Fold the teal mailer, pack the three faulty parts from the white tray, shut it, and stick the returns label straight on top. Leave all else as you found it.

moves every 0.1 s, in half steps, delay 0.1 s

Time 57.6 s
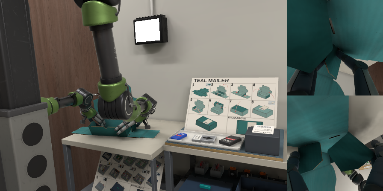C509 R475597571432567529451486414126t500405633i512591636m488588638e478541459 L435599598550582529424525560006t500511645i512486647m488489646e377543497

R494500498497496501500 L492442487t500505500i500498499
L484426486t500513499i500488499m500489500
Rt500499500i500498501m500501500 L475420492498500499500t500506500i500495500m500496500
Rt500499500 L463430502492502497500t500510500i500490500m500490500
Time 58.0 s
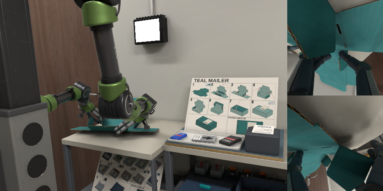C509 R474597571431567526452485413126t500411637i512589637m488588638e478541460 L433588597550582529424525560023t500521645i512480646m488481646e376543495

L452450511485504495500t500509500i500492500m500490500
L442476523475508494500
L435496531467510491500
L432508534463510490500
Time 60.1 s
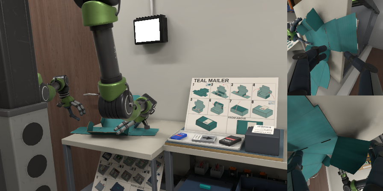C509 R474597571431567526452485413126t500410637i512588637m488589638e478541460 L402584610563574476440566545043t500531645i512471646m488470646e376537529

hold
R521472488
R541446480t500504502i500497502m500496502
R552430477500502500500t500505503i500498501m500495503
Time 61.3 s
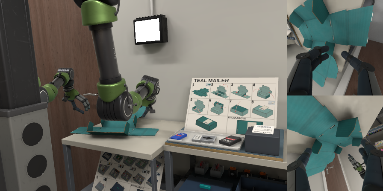C509 R488576571442571539429478434120t500432646i512570647m488567647e478541457 L411574607556583501426550545030t500524645i512477647m488477647e380540516

R504474531486542497500t500511500i500489500m500488500 L578496493528474516500t500503502i500498501m500498501
R497482535486542497500t500512500i500488500m500488500 L581500491530476517500t500507503
R492488537486542497500t500512500i500488500m500488500 L577500492528478516500
R486496542486542497500t500511500i500489500m500488500 L553500493520484511500
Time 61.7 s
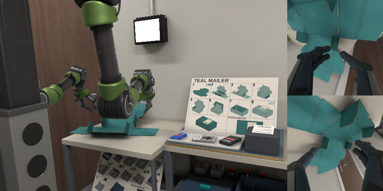C509 R489572576454576546414474457091t500446646i512556647m488552647e478541461 L425573607545586524415533540026t500522645i512479646m488479646e382541509

R482502547486544497500t500511500i500488500m500488500 L527498496
R480506548486544497500t500512500i500488500m500488500
R478506547486542497500t500512500i500488500m500488500
R478504547486542497500t500512500i500488500m500488500
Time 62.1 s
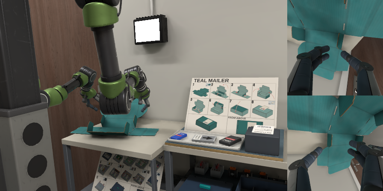C509 R487572585468581550405472484063t500460646i512542647m488538647e476538470 L432573606539585535410526536028t500523646i512478647m488478647e383542508

R481504544486540497500t500512500i500488500m500488500
R488502530491528497500t500506500i500488500m500495500
Rt500506500i500495500m500495500
Ri500495500m500497500
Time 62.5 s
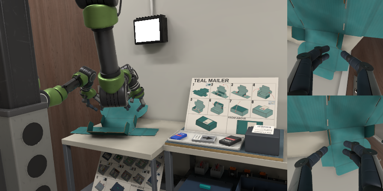C509 R484573593481585549404474509036t500473646i512528647m488525647e474534482 L432573607539585535410526536028t500523646i512478647m488478647e383542508

Rt500506498i500497499m500496499
Rt500501500i500497500m500498500
hold
hold
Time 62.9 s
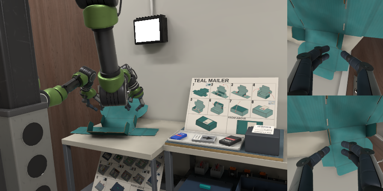C509 R484573593482585549404474511028t500478645i512523646m488522646e474534482 L432573606539585535410526536028t500523646i512478647m488478647e383542508

R502522501 L509522499
R504546501502500501500 L515544499
R506560502 L516560501503502499500
R506556502 L509558503
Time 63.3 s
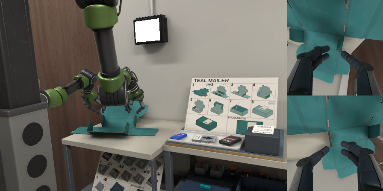C509 R484578594482585549404474511029t500476646i512522647m488522647e474534482 L434578607539585535410526536028t500523646i512478647m488478647e383542508

R503548505 L501550504
R499542504 L494542506500500500500
R496538505 L489538507
R497534503 L489532507
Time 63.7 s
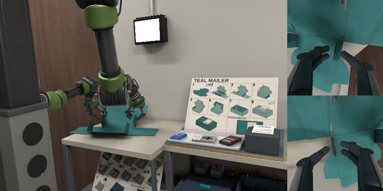C509 R485587595482585549404474510029t500476646i512522647m488522647e474534483 L434587608540585535411526537028t500523646i512478647m488478647e383542508

R497522501 L493522502
hold
R501500498
Rt500505500i500495500m500496500 L501498498t500495500i500504500m500505500
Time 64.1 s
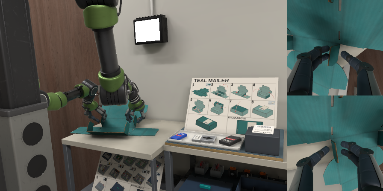C509 R484591596482585549404474510029t500476646i512522647m488522647e474533483 L433591609540585535411526537028t500523646i512478647m488478647e383542508

Rt500506500m500495500 Lt500494500i500505500
Rt500506500i500495500m500495500 Lt500494500i500505500m500506500
Rt500506500i500494500m500495500 Lt500494500i500505500m500506500
Rt500506500i500495500m500495500 Lt500494500i500505500m500506500
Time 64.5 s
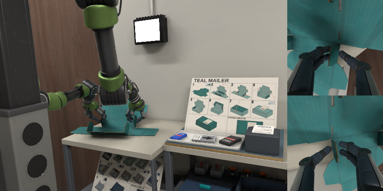C509 R484591596482585549404474510018t500482646i512518647m488517647e474533484 L433591609539585535411526537017t500517646i512482647m488483647e383542508

Rt500506500i500494500m500495500 Lt500494500i500505500m500506500
Rt500506500i500494500m500495500 Lt500494500i500505500m500506500
Rt500506500i500494500m500495500 Lt500494500i500505500m500506500
Rt500506500i500494500m500495500 Lt500494500i500505500m500506500
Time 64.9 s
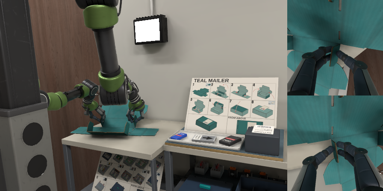C509 R484591596482585549404474510005t500489646i512511647m488512647e474533484 L433591609539585535411526537004t500510646i512488647m488490647e383542508

Ri500494500m500495500 Lt500499500i500505500m500501500
Rt500500499i500499499m500495500 Lt500497499i500501500m500503499
Rt500511495i500491496m500493497 Lt500488494i500508496m500510495
Rt500521489i500485492m500487493 Lt500479488i500515492m500517491
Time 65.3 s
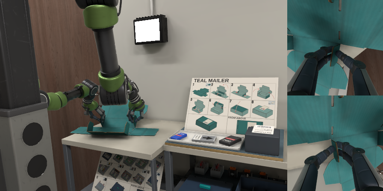C509 R484591596482585549404474510001t500491646i512508647m488508647e474533484 L433591609539585535411526537001t500509646i512490647m488491648e383542508

Rt500528483i500479489m500482489 Lt500474483i500520489m500522488
Rt500526484m500481490 Lt500475484i500519490m500521489
Lt500476485
Lt500477486
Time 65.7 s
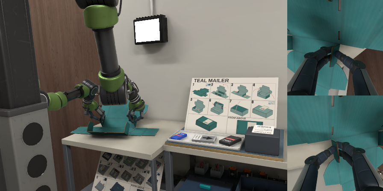C509 R485591596482585549404474510000t500494645i512508647m488508646e474533484 L433591609539585535411526537000t500506644i512492646m488492647e383542508

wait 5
R499498483503506499500 L510498491504510499500
R501500471504512499500 L518500485509520497500
R501502460507516498500 L524502479512526496500
R501500458509516499500 L524500479513528494500
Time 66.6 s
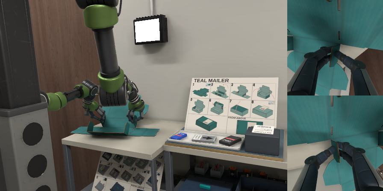C509 R485592594485585551404475513000t500494645i512508647m488508646e474534481 L434591608541584535413525542000t500506644i512491646m488492647e382542507

R499500458509516499500t500524486i500478489m500480490 L524500479513528494500
R499500460507516498500 L522502480510526495500t500477487i500521489
R496500461507516498500 L518502485508518496500
R496500461508516496500t500523486i500476487
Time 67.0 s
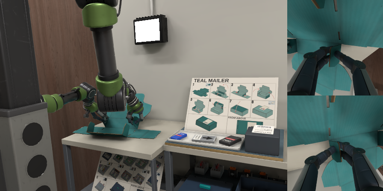C509 R485592586491582556406475522000t500494645i512509648m488508647e473538473 L438592605550580533422524558000t500506644i512490647m488493647e380542502

R496502461508516496500
R496500463508516496500 L501498498
R496500473
hold
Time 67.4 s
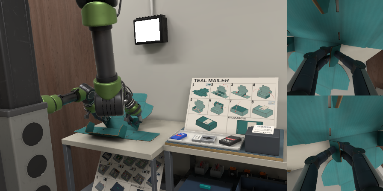C509 R485592580499580560408476531000t500495644i512509647m488508647e472540465 L440592604551579533424524561000t500506644i512491646m488492647e379542501

hold
hold
R495506490497500503500t500520489i500479489m500481490 L495506490495500503500t500480489i500519491m500520490
R489512482492500506500t500517491i500481490m500483491 L491512482490500505500t500483491i500516492m500517492
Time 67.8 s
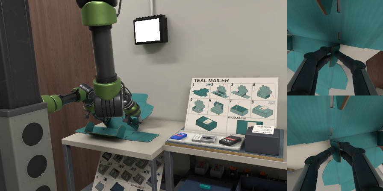C509 R485592578501580561409476533000t500495644i512509647m488508647e472540464 L440592604551579532425524561000t500506644i512491646m488492647e379542501

R487520475492500506500t500515493i500483492m500485493 L487520475t500485493i500515493m500515493
R486526472t500513494i500484492m500487494 L486526472t500487494i500514493m500514493
R487532475t500512495i500485492 L486532474t500489495i500513494m500514494
R488534479t500510496i500484492m500488495 L489532477t500490496
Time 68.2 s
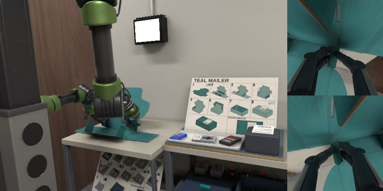C509 R483595575499581558409475534000t500495644i512509648m488509646e472540462 L438595600550581530424525560000t500505644i512490647m488492647e378542500

R491532484 L491532482t500491497m500513495
R495528490t500509497m500489495 L496528488
R497520495t500508497 L498520493t500492497m500512495
hold
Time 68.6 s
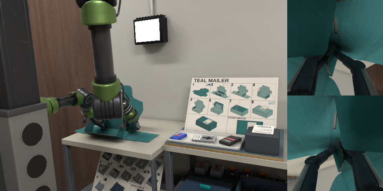C509 R482599572499581558409475534000t500495644i512510648m488508646e472541460 L436599598550581530424525560000t500505644i512490647m488492647e377543497

hold
R499504497t500506498i500488494m500492497
R499500497t500502499i500496498m500497499
R498496499t500499500i500501500m500501500
R499488497t500498500i500502500m500502500
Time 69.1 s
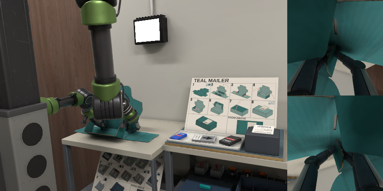C509 R481599572499582558409475534000t500494644i512511648m488509646e472541460 L436599598550581530424525560000t500505644i512490647m488492647e377543497

R497464495t500497500i500503500m500503500 L499512497
R499438489t500501500i500500499m500500499 L499514497
R504418480t500496500i500505500m500504500 L499516496t500493498i500515492
R511414474500498500500t500495500i500503499m500504500 L499518496
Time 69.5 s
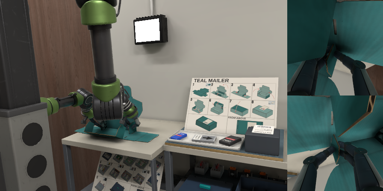C509 R481592571499582558409475534003t500492645i512513648m488511646e472541459 L436599598550581530424525560000t500505644i512489647m488492647e377543497

R518426470500488500500t500486501i500511499m500513500 L499522496
R522446467501478503500t500479501i500517499m500520500 L499522496
R525466468503466503500t500474500i500523499m500525500 L499522496t500490495i500511495m500511495
R525478468503460505500t500472500i500525499m500527500
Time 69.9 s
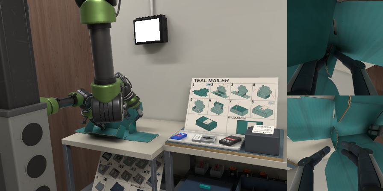C509 R484579565493582557407474525034t500475646i512526647m488526647e472542454 L436599598551581530424525560000t500505644i512489647m488492647e377543497

R525484470503458503500t500472500i500527500m500528500 L499522496
R525486470505456504500t500472500i500528500m500528500
R525488470505456504500t500474500i500527500m500524500
R525486468504456506500t500473495i500524496m500525495
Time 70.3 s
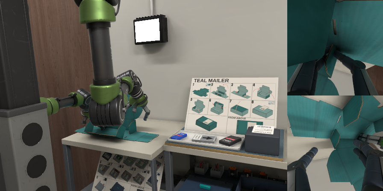C509 R488576560475580555404471499101t500441646i512558648m488560647e473542446 L436599598551581530424525560000t500504643i512488646m488491647e377543498

R525486470503456503500t500474490i500525490m500526489
R523488470503456503500m500518491
R516496472503456503500
R505504472506456502500i500505497
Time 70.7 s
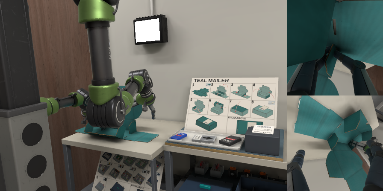C509 R492574554459578547409469472126t500413638i512585640m488586639e473543443 L436599598551581530424525560000t500504643i512488646m488491647e377543498

R487522475512460496500
R470536477520464490500
R455550478525466487500
R448556480528468486500
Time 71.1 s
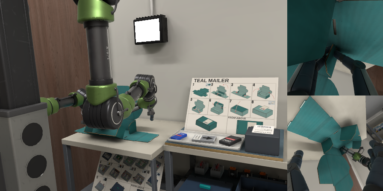C509 R489578549450576543418475448126t500411636i512588638m488588638e471542439 L436599598551581530424525560000t500504643i512488646m488491647e377543498

R444562483526468486500
R444566492526470486500
R440576516523472487500
R442578535520476490500
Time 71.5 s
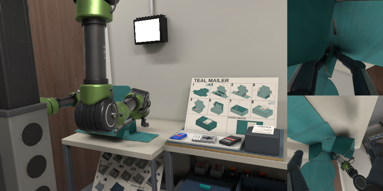C509 R479589547448573544429492430126t500411636i512588638m488588638e468541429 L436599598551581530424525560000t500504643i512488646m488491647e377543498

R459556533
R481528519505494497500
hold
hold
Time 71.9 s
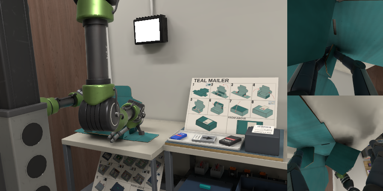C509 R472598552447572545435500424126t500411636i512588638m488588638e470542431 L436599598551581530424525560000t500504643i512488646m488491647e377543498

hold
hold
hold
R501502503
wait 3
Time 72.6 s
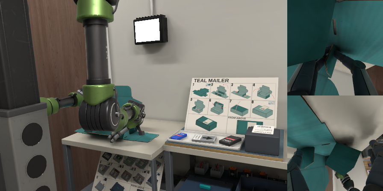C509 R472598552447572545435500424126t500411636i512588638m488588638e470542431 L436599598551581530424525560000t500504643i512488646m488491647e377543498

R501512515 Lt500488495i500514495m500514494
R501522530 Lt500481489i500520491m500520490
R505520535 Lt500479488i500522490m500522489
R509508528
R512494521499502502500
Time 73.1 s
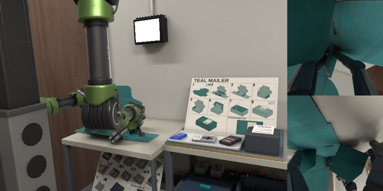C509 R472601556447572545435500424126t500411636i512588638m488588638e471542436 L436599598551581530424525560000t500503643i512488646m488491647e377543498

R513484519
R513480519497504501500m500496503
R516478522497504501500m500494504
R517480525497504501500m500493504
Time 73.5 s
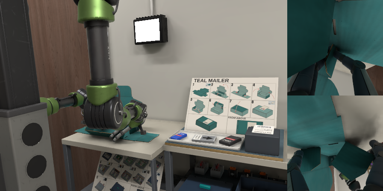C509 R474599559447572545435499424126t500411636i512588638m488593635e472542439 L436599598551581530424525560000t500503643i512488646m488491647e377543498

R518482527497504501500m500492505
R516486527497504501500m500491505
R518490529497504501500m500491505
R518494529497504501500m500490506
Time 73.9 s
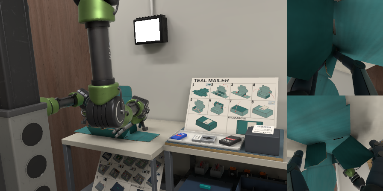C509 R477596563447572545433497426126t500411636i512588638m488592635e473543443 L436599598551581530424525560000t500503643i512488646m488491647e377543498

R518498529497504501500m500490506
R514500522m500489506
R508502513m500488507
Rm500488507
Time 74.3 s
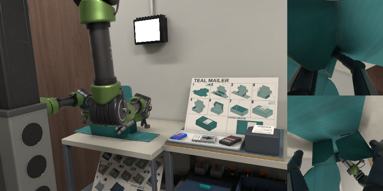C509 R480595567446572545432495427126t500411636i512588638m488591635e474542448 L436599598551581530424525560000t500503643i512488646m488491647e377543498

Rm500488507
hold
hold
hold
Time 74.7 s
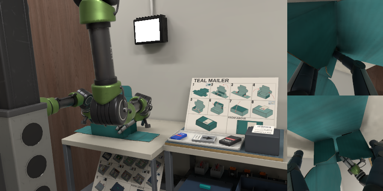C509 R480594568446572544432494427126t500411636i512588638m488588637e474542448 L436599598551581530424526560000t500503643i512488646m488491647e377543498

R493510508499492502500
R485512514498482506500
R479514518497474509500
R476514521496472511500
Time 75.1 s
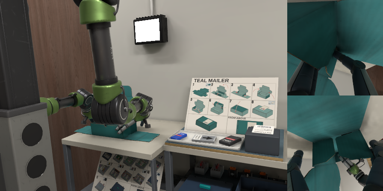C509 R479595568443571541436492424126t500411636i512588638m488588637e475542451 L436599598551581530424525560000t500503643i512488646m488491647e377543498

R476514521494472511500
R478512520495474509500
R485508514498482506500
hold
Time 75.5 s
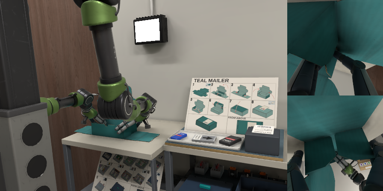C509 R475597571431567527451485414126t500411636i512588638m488587638e479541461 L436599598551581530424525560000t500503643i512488646m488491647e377543498

R496504505
hold
Rm500491506
Lt500484491i500517493m500517492
L497512495t500495497i500506498m500506498
L497504495t500501500i500499500m500499500
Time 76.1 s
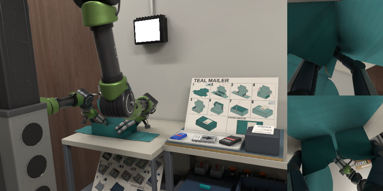C509 R474597572429566524455484412126t500411636i512588638m488589637e479540463 L436599598551581530424525560000t500503643i512488646m488491647e377543498

Rm500489506 L497496495t500502500i500498500m500498500
Rm500488506 L497484495t500503500i500497500m500497500
L494462492t500504500i500497499m500496499
L489440488t500507501i500496500m500495500
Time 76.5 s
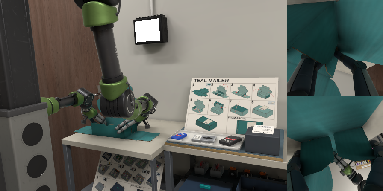C509 R474597573429566524455484412126t500410636i512588638m488588638e479540463 L436599598550582529424525560002t500506643i512485647m488489647e377543497

Rm500492504 L483424488t500516502i500489500m500488500
Rt500502501 L475422494498500499500t500509502i500496500m500495500
Rt500502502m500494504 L463432502492502497500t500514502i500490500m500489500
L450450511485504495500t500512501i500492500m500490500
